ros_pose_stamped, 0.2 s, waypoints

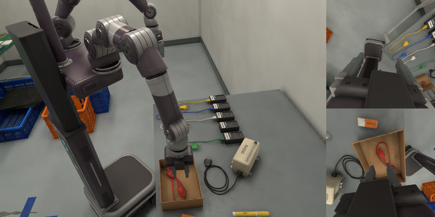R 27 -630 885, 1 0 -100, -75 66 0, 34. L 406 -78 1071, 0 0 -100, 0 -100 0, 94. Camera -323 -1041 1605, 48 63 -61, 74 -66 -11
right_pose: {position: {x: 0.0272, y: -0.6301, z: 0.8850}, orientation: {x: -0.410, y: 0.912, z: 0.001, w: 0.003}}
right_gripper: {position: 0.0339}
left_pose: {position: {x: 0.4061, y: -0.0776, z: 1.0709}, orientation: {x: -1.000, y: 0.000, z: 0.001, w: 0.001}}
left_gripper: {position: 0.0940}

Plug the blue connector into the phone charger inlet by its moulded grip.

right_pose: {position: {x: 0.0481, y: -0.6175, z: 0.9175}, orientation: {x: -0.450, y: 0.893, z: 0.005, w: 0.003}}
left_pose: {position: {x: 0.4063, y: -0.0776, z: 1.0709}, orientation: {x: -1.000, y: 0.000, z: 0.001, w: 0.001}}
